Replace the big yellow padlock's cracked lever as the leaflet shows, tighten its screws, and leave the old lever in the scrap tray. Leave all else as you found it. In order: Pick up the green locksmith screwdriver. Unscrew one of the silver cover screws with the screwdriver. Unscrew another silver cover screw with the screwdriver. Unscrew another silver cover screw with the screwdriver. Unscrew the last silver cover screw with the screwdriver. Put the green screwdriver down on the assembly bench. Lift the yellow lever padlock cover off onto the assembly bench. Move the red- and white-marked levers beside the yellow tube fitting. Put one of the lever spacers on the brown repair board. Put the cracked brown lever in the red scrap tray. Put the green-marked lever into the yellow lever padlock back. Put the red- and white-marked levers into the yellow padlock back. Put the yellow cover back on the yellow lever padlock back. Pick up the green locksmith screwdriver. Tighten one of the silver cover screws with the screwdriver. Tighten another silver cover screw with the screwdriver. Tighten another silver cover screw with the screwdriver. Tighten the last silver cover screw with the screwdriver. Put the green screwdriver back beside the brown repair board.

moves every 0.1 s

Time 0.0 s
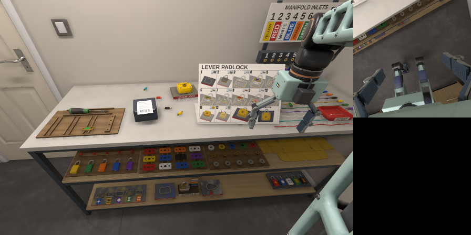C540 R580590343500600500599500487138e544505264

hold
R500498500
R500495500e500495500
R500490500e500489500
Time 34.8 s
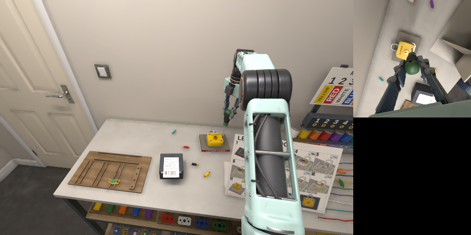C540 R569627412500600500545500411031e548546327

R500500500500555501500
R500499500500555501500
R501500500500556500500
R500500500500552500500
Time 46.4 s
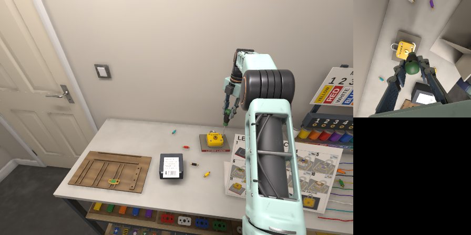C540 R569627412500600500545500411031e549545327

R500499500500555500500
R500500500500555500500
R500500500500555500500
R500500500500551500500
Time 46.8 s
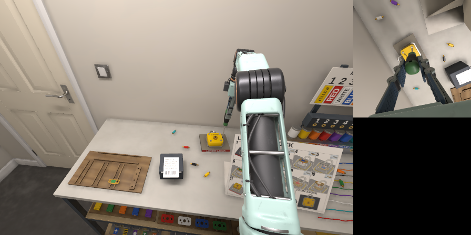C540 R569627412500600500464500407031e545546327

R500499500500532500500
R501500500500511500500
R500500500
hold
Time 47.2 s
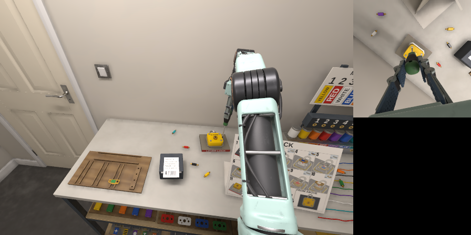C540 R569627412500600500439500421031e544546328

R500501500500501500500
R500508500500508500500
R500515500500514500500
R500514500500510500500
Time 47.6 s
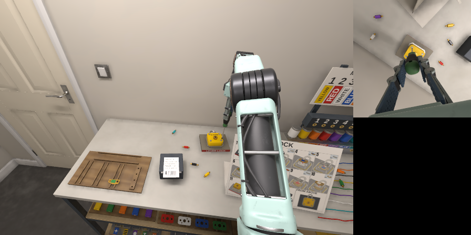C540 R569630412500600500430500428031e543547328

R500509500500499500500
R500504499500478500500
R501501499500458500500
R501501499500448500500
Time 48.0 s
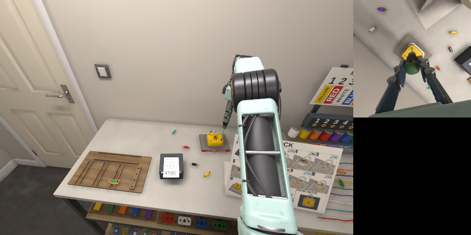C540 R569633412500600501455501411031e544547328

R501501500500446499500
R500501500500446499500
R501501500500446499500
R501501500500446500500
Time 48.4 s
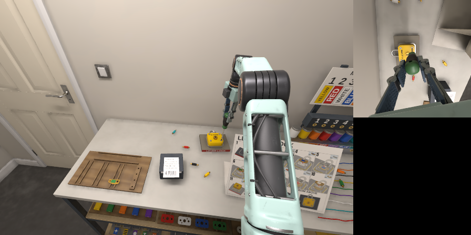C540 R569632412500600500534500406031e548546327

R501501500500446500500
R500501500500447499500
R500501500500446499500
R500501500500446500500
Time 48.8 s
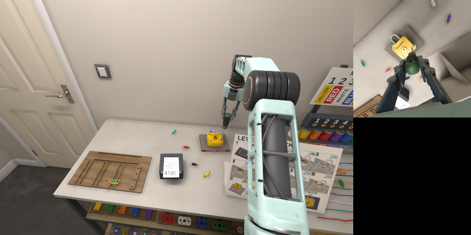C540 R569632412500600500592500460031e552546327

R501501500500446500500
R500501500500446500500
R500501500500446500500
R500501500500446500500
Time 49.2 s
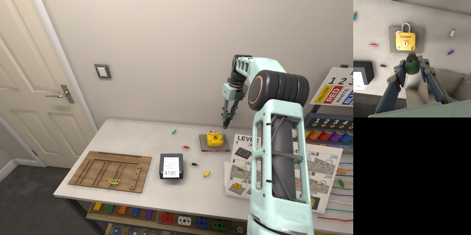C540 R569632412500600500596500530031e556547326

R500501500500446500500
R499501500500446500500
R499501500500446500500
R500501500500446501500
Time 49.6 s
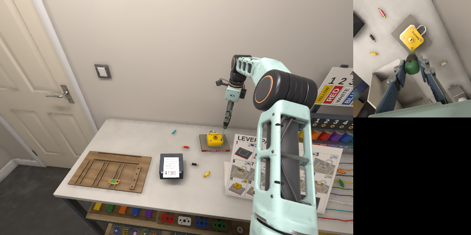C540 R569632412501600500535500594031e559547326

R500501500500446501500
R499501500500446501500
R499501500500451500500
R499500500499473501500
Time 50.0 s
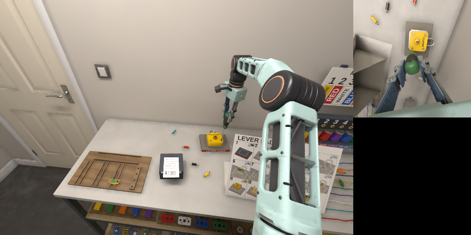C540 R569632412501600501457500590031e563548325

R500497499499497501500
R499488499500505501500
R499479499500508500500
R500484500499526500500
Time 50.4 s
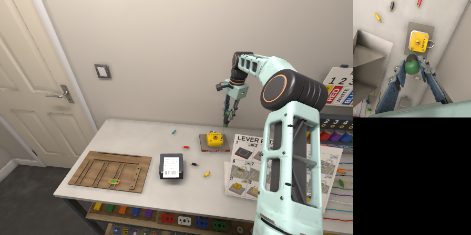C540 R569628412500600501459500591031e563547324

R500495500499545500500
R500500501500554500500
R499499500500555500500
R500500500500555500500
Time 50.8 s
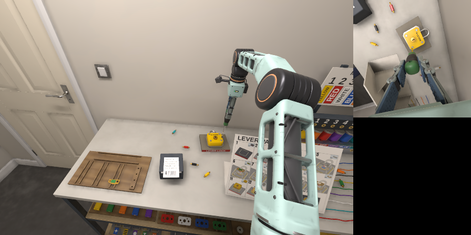C540 R569626412500600500531500595031e559546325

R500500500500555500500
R500500500500555500500
R500499500500555500500
R500499500500555500500
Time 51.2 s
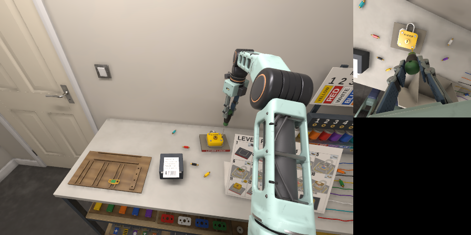C540 R569627412500600500592500540031e555545325

R500500500500555500500
R500500500500555500500
R500500500500555501500
R500499500500555501500
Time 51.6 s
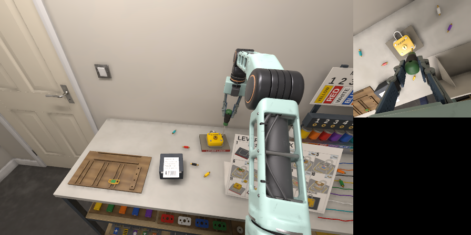C540 R569627412500600500591500459031e552545326

R500500500500555500500
R500500500499555500500
R500500500499556500500
R500500500500556500500
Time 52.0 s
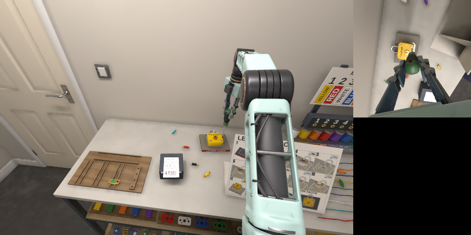C540 R569627412500600500541500409031e548546327

R500500500500556500500
R500499500500555500500
R500499500500555500500
R500500500500555500500
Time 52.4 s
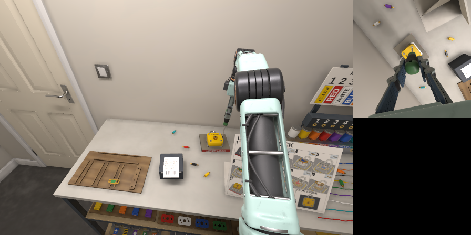C540 R569627412500600500460500408031e545546327

R500500500500552500500
R500500500500533500500
hold
hold
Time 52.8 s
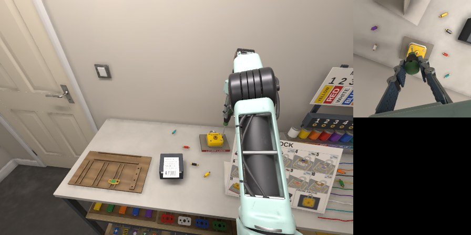C540 R569627412500600500415500447031e542546328

R500500500500500500500
hold
R500501500500501500500
R500508501500507500500
R500515501500513500500
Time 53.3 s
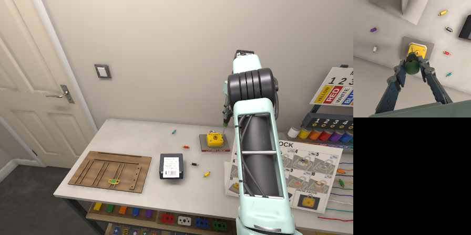C540 R569629412500600500411500454031e542547328

R500514500500510500500
R500509499500500500500
R500503499500478500500
R500501499500458499500
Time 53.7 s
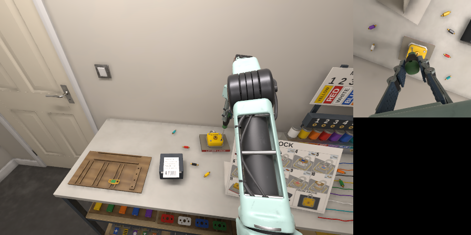C540 R569632412500600501415500447031e542547329

R500501499499450499500
R501501500499447500500
R501501499499447500500
R501501499500447500500
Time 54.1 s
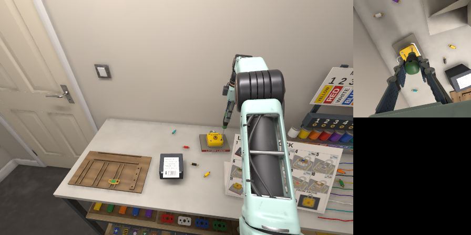C540 R569632412500600500478500403031e546547328

R501501499500447499500
R501501500500447499500
R501501500500448500500
R501501500500447500500
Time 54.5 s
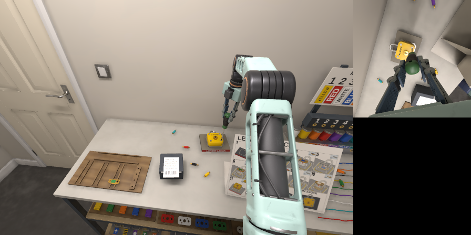C540 R569632412499600500562501422031e550546327

R500501500500447499500
R500501501500447499500
R500501501500447499500
R500501500500448500500
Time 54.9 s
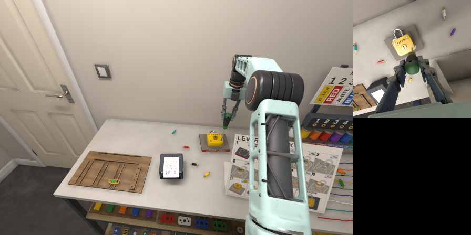C540 R569632412500600499600500490031e553547327

R500501500500448500500
R500501500500448500500
R500501500500447500500
R500501500500447500500
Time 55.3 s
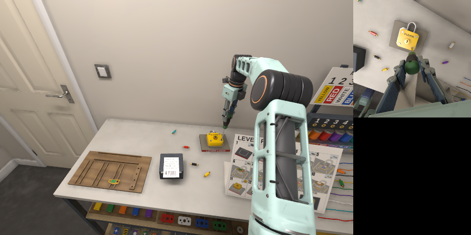C540 R569632412501600500577500564031e557547326

R500501500500447500500
R500501500500447501500
R500501500500446501500
R499501500500446501500
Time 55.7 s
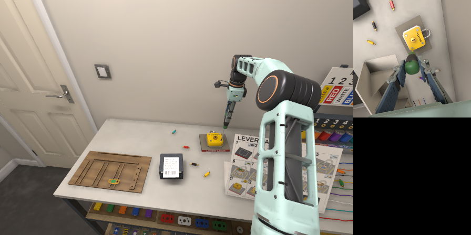C540 R569632412501600500517500599031e561547325

R499501500500448500500
R499501500500448500500e512504499
R499501500499447501500
R500501499499452501500
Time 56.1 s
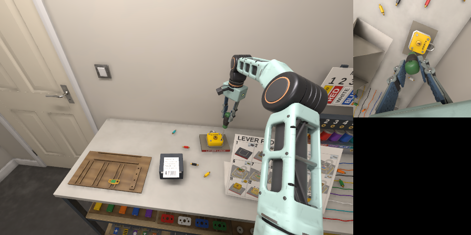C540 R569632412501600500434501575031e565549325

R500500499
R500497499499497501500
R499488499499505501500
R499480499499508500500
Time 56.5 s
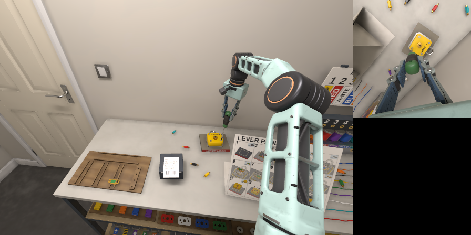C540 R569629411500600500428500569031e566548324

R500484500500525500500
R500495501500544500500
R500500500500553500500
R500499500500556500500
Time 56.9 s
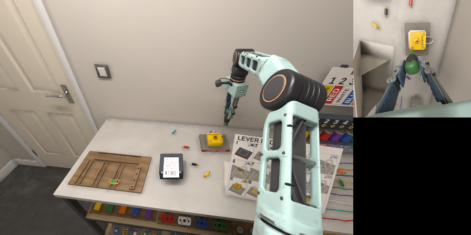C540 R569626412500600500485500599031e563547324

R500499500500555500500
R500500500500555500500
R500500500499554500500
R500499500499555500500
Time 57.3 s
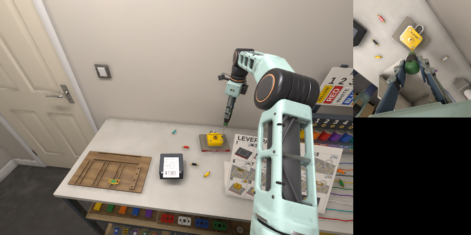C540 R569626412500600500555500583031e559546325

R500500500500555500500
R500500500500556500500
R500500500500555500500
R500500500500554500500
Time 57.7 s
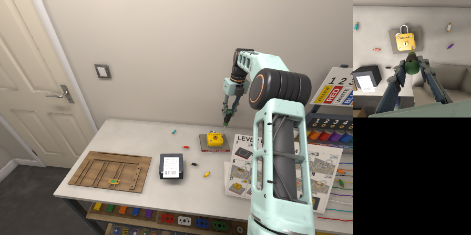C540 R569627412500600500600500505031e555546326

R500500500500555500500
R500499500500555500500
R501499500500556500500
R500500500500556500500
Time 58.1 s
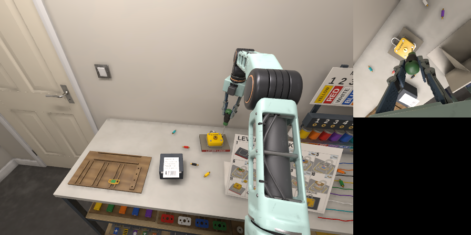C540 R569626412500600500578500437031e552545326

R500500500500555500500
R500500500500554500500
R501500500500555500500
R500500500500555501500
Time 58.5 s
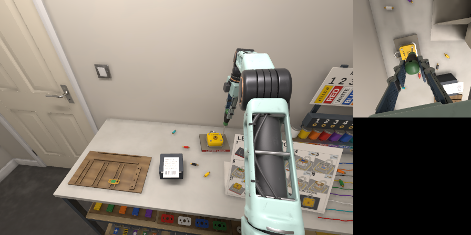C540 R569626412500600500495500400031e548545327

R500499500500555501500
R500499499499552500500
R500500500499532500500
hold
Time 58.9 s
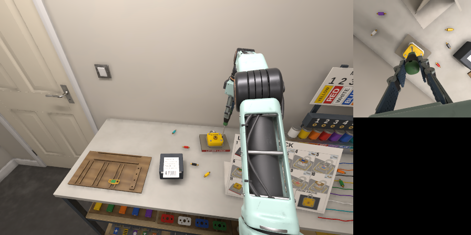C540 R569626412500600500439500421031e545546328

hold
R500500499500500500500
hold
R500501500500501500500
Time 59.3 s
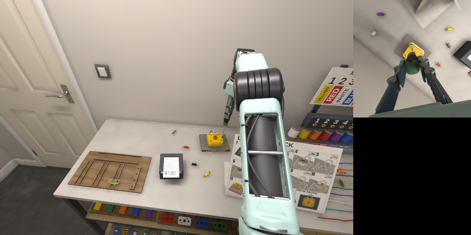C540 R569626412500600500439500421031e545546328

R501507501500508500500
R501514501500513500500
R501515500500510500500
R501510499500500499500
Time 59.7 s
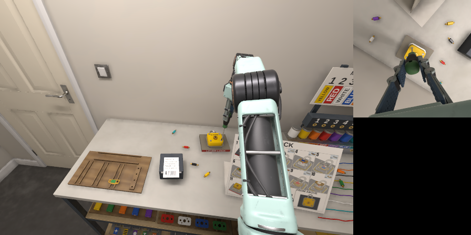C540 R569632412500600500429500430031e544547328

R500504499501478499500
R500501499500458499500
R501501500500449499500
R502501500500447500500
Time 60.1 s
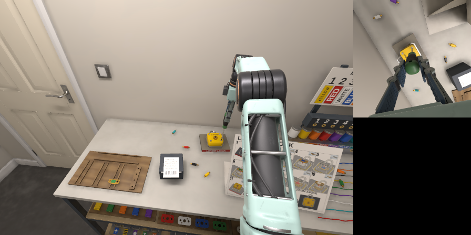C540 R569632412500600500483500401031e547546328

R501501500500448500500
R501501500500448499500
R500501500500447499500
R501501500500447499500
